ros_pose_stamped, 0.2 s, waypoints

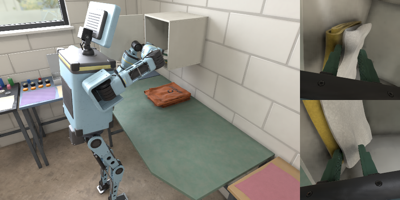R 636 5 424, 91 -8 -41, 41 -4 91, 32. L 652 166 426, 91 -9 -41, 41 -5 91, 32. Base. Camera -312 -1144 950, 48 71 -52, 82 -57 -1
right_pose: {position: {x: 0.6362, y: 0.0047, z: 0.4241}, orientation: {x: 0.621, y: 0.564, z: 0.367, w: 0.402}}
right_gripper: {position: 0.0317}
left_pose: {position: {x: 0.6516, y: 0.1660, z: 0.4255}, orientation: {x: 0.625, y: 0.561, z: 0.367, w: 0.399}}
left_gripper: {position: 0.0316}
base: {forward: 0.0000, left: 0.0000, turn_left: 0.000}

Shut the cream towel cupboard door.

right_pose: {position: {x: 0.6189, y: 0.0070, z: 0.4250}, orientation: {x: 0.621, y: 0.563, z: 0.368, w: 0.403}}
right_gripper: {position: 0.0406}
left_pose: {position: {x: 0.6343, y: 0.1683, z: 0.4265}, orientation: {x: 0.625, y: 0.561, z: 0.367, w: 0.400}}
left_gripper: {position: 0.0406}
base: {forward: -0.0001, left: 0.0000, turn_left: 0.000}
